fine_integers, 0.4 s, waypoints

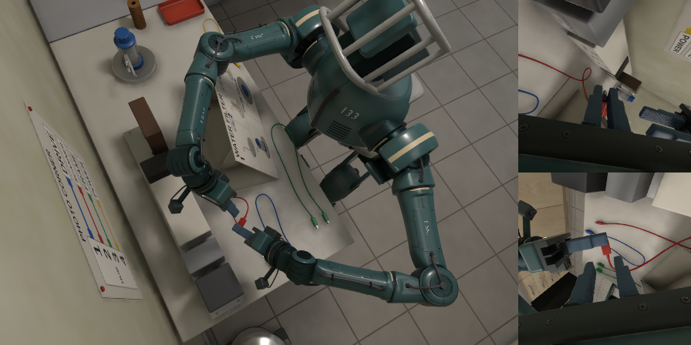R 494 95 252, -23 46 -86, 33 -79 -51, 27. L 492 141 181, 31 -80 -52, 33 -43 84, 9. Base. Camera 603 289 1134, -24 -25 -94, -84 53 7
49423,9460,25157,-25644,-5227,1817,2744,49183,14147,18130,20514,5503,1234,870,0,0,0

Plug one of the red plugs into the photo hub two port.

49098,9848,24254,-25603,-5244,1832,2744,49276,13954,18414,20477,5458,1233,4,-24,6,0
